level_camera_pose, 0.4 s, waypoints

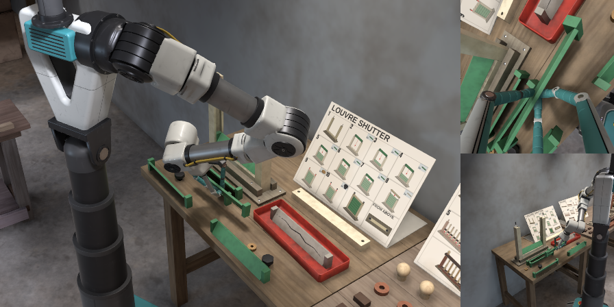R -31 1124 1450, 35 88 32, -70 48 -53, 2, tips 0 -11 199, 5 4 197, -4 4 198. Base. Camera 1206, 0 56 83, 100 0 0
R492781613535588532430548447002t500500500i500500500m500500500 B500500500

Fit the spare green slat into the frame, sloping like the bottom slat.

R499757624521595522402519511005t500516494i491488495m508486494
